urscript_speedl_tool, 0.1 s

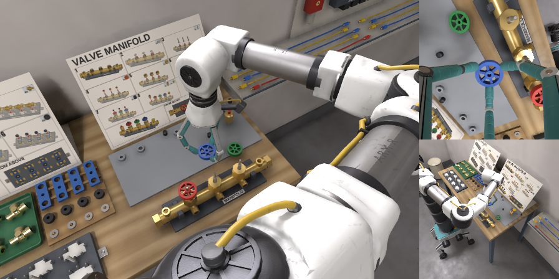R -29 649 434, 0 100 1, -47 1 -88, 41, tips 0 -26 198, 23 14 199, -24 14 199. Base. Camera 769, -3 81 59, 100 3 0

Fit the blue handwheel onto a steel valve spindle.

speedl(in_tool([0.182, -0.026, -0.090, 0.00, 0.00, 0.00]), a=5)
rq_move(217)
set_thumb([0.000, 0.000, 0.000])
set_index([0.000, 0.000, 0.000])
set_middle([0.000, 0.000, 0.000])
set_base([0.000, 0.000, 0.00])
